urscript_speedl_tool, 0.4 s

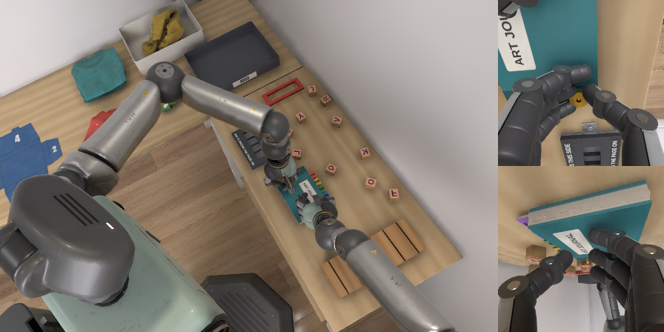R 31 1038 402, -13 74 66, -98 2 -21, 16, tips 0 -18 145, 23 16 147, 0 16 146, -23 16 147. L -59 1052 478, -1 100 0, -95 -1 -30, 6, tips 0 11 144, 23 0 143, 0 -13 146, -23 -11 147. Base. Camera 1892, -14 88 45, 99 15 0

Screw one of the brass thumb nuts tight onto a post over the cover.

speedl(in_tool([0.000, 0.000, 0.000, 0.00, 0.00, 0.00]), a=5) # right
rq_move(223) # right
set_thumb([0.000, 0.000, 0.000]) # right
set_index([0.000, 0.000, 0.000]) # right
set_middle([0.000, 0.000, 0.000]) # right
set_ring([0.000, 0.000, 0.000]) # right
speedl(in_tool([-0.002, 0.006, 0.000, 0.01, -0.01, 0.79]), a=5) # left
rq_move(255) # left
set_thumb([0.000, 0.004, 0.003]) # left
set_index([0.000, -0.003, 0.001]) # left
set_middle([0.000, -0.001, 0.002]) # left
set_ring([0.000, 0.000, 0.000]) # left
set_base([0.000, 0.000, 0.000])
